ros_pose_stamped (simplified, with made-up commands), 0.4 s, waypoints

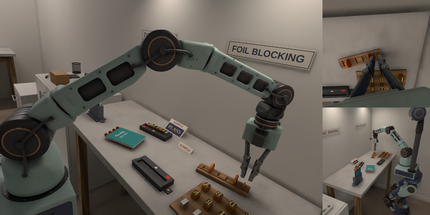R 600 -282 78, 0 0 -100, 29 -96 -1, 13. Base. Camera 13 -504 491, 59 72 -37, 80 -60 10
pose: {position: {x: 0.5997, y: -0.2817, z: 0.0781}, orientation: {x: -0.989, y: -0.147, z: 0.001, w: 0.002}}
gripper: {position: 0.0130}
base: {forward: 0.0000, left: 0.0000, turn_left: 0.000}

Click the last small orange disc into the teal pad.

pose: {position: {x: 0.5995, y: -0.2811, z: 0.0444}, orientation: {x: -0.989, y: -0.146, z: 0.000, w: 0.001}}
base: {forward: 0.0000, left: -0.0002, turn_left: 0.000}
